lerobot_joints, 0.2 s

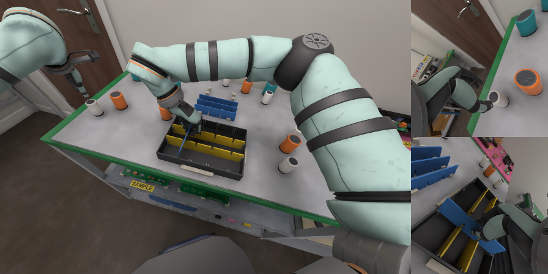R joints 117 39 -88 90 -120 140 -36, 490 -78 78, 7 10 -99, -54 -83 -12, 0, tips 14 34 104, 18 43 105, 5 44 104. L joints 93 51 -54 77 86 -112 106, 699 228 113, 0 0 -100, -87 -49 0, 42, tips 12 -12 104, 18 -67 105, 4 -67 105. Torso joints 135. Base. Head -17 38. Camera 219 -25 412, 56 -23 -80, -28 -96 8
{"right_j1.pos": 116.5, "right_j2.pos": 38.5, "right_j3.pos": -88.0, "right_j4.pos": 89.6, "right_j5.pos": -120.5, "right_j6.pos": 139.8, "right_j7.pos": -36.3, "right_grip.pos": 0, "right_thumb_x.pos": 13.7, "right_thumb_y.pos": 33.9, "right_thumb_z.pos": 103.8, "right_index_x.pos": 18.2, "right_index_y.pos": 42.8, "right_index_z.pos": 105.4, "right_middle_x.pos": 5.0, "right_middle_y.pos": 44.3, "right_middle_z.pos": 104.3, "left_j1.pos": 92.8, "left_j2.pos": 51.1, "left_j3.pos": -54.0, "left_j4.pos": 77.4, "left_j5.pos": 86.0, "left_j6.pos": -112.4, "left_j7.pos": 105.9, "left_grip.pos": 52, "left_thumb_x.pos": 12.4, "left_thumb_y.pos": -12.5, "left_thumb_z.pos": 103.9, "left_index_x.pos": 17.7, "left_index_y.pos": -66.7, "left_index_z.pos": 105.1, "left_middle_x.pos": 3.5, "left_middle_y.pos": -66.8, "left_middle_z.pos": 104.8, "t1.pos": 134.7, "forward.pos": 0.0, "left.pos": 0.0, "turn_left.pos": 0.0, "pan.pos": -17.1, "tilt.pos": 37.5}

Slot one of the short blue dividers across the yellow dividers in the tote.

{"right_j1.pos": 119.7, "right_j2.pos": 33.8, "right_j3.pos": -94.3, "right_j4.pos": 83.6, "right_j5.pos": -119.6, "right_j6.pos": 143.6, "right_j7.pos": -42.2, "right_grip.pos": 0, "right_thumb_x.pos": 19.3, "right_thumb_y.pos": 61.1, "right_thumb_z.pos": 89.7, "right_index_x.pos": 15.0, "right_index_y.pos": 20.7, "right_index_z.pos": 92.7, "right_middle_x.pos": 4.3, "right_middle_y.pos": 34.9, "right_middle_z.pos": 98.9, "left_j1.pos": 92.8, "left_j2.pos": 51.1, "left_j3.pos": -54.0, "left_j4.pos": 77.3, "left_j5.pos": 86.0, "left_j6.pos": -112.3, "left_j7.pos": 105.7, "left_grip.pos": 52, "left_thumb_x.pos": 12.3, "left_thumb_y.pos": -12.2, "left_thumb_z.pos": 103.9, "left_index_x.pos": 17.7, "left_index_y.pos": -66.9, "left_index_z.pos": 105.1, "left_middle_x.pos": 3.5, "left_middle_y.pos": -67.0, "left_middle_z.pos": 104.8, "t1.pos": 134.6, "forward.pos": 0.0, "left.pos": 0.1, "turn_left.pos": 0.0, "pan.pos": -17.1, "tilt.pos": 37.5}
